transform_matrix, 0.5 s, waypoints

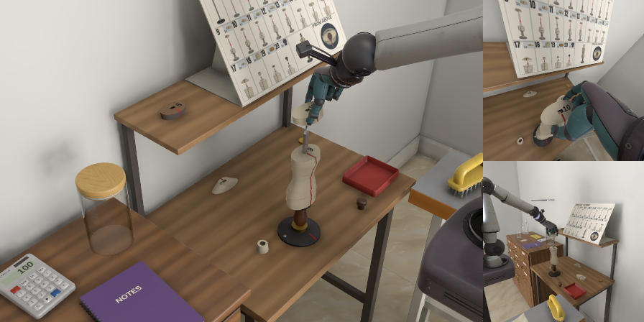R 502 40 367, 24 20 -95, 65 -76 0, 39, tips 15 10 124, 15 83 125, 6 45 63, -10 42 56, -22 42 51. Base. Camera -146 976 1070, 54 -59 -60, -74 -67 0
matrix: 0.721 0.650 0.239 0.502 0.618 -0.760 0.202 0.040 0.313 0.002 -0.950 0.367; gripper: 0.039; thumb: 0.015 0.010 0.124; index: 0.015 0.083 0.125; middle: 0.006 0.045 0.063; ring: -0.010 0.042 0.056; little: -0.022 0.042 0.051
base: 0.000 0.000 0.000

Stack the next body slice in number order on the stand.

matrix: 0.691 0.689 0.218 0.503 0.653 -0.724 0.220 0.037 0.309 -0.010 -0.951 0.321; gripper: 0.023; thumb: 0.015 0.022 0.124; index: 0.015 0.072 0.125; ring: -0.011 0.043 0.056; little: -0.021 0.042 0.052
